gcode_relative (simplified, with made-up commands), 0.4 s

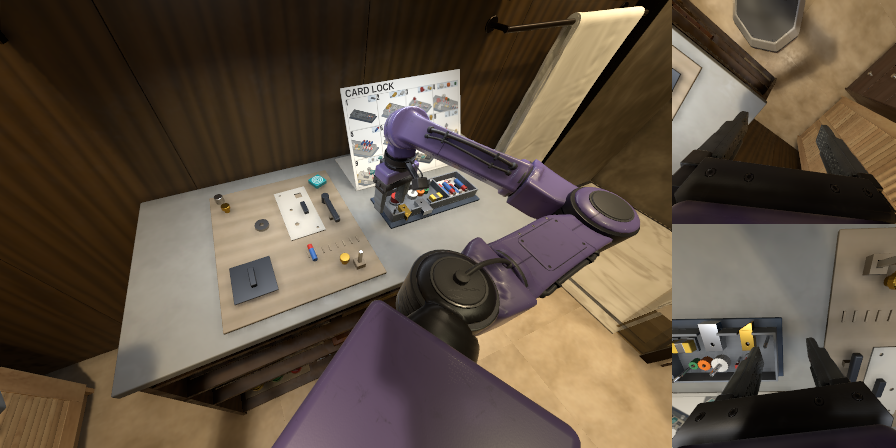R 271 -529 84, 0 0 -100, 37 93 0, 60. L 408 190 228, 0 0 -100, 0 100 0, 94. Base. Head -53 49. Camera 97 -62 550, 39 -52 -76, -80 -60 0

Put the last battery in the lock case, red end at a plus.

T1 G91 G1 X30.8 Y70.6 Z-0.1 A0.2 B0.4 C25.8 S60.0
